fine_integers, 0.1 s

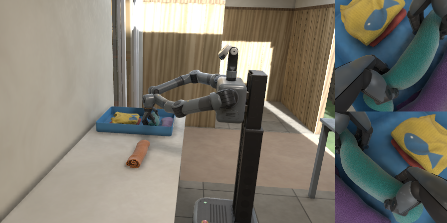R 583 -317 847, -56 -1 -83, 79 30 -54, 14, tips 16 31 123, 25 62 125, 6 62 125, -14 62 121. L 573 -148 845, -57 -2 -82, -80 23 55, 17, tips 17 -30 123, 25 -64 124, 6 -64 124, -14 -60 122. Base. Camera 215 1862 1605, 12 -95 -30, -99 -13 3
58278,-31669,84723,-15481,-21166,4877,1400,1648,3143,12304,2485,6186,12457,560,6200,12455,-1395,6242,12141,57281,-14787,84488,16214,-20434,-4808,1713,1724,-3017,12334,2504,-6378,12444,560,-6383,12389,-1373,-6005,12154,0,0,0

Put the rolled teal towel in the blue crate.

57253,-31684,84129,-15284,-20902,5110,52,1662,3539,12187,2487,5890,12400,560,6166,12449,-1440,6236,12137,56256,-14802,83898,16019,-20177,-5059,232,1824,-4058,12034,2419,-5873,12302,560,-6105,12379,-1383,-5913,12132,0,0,-3
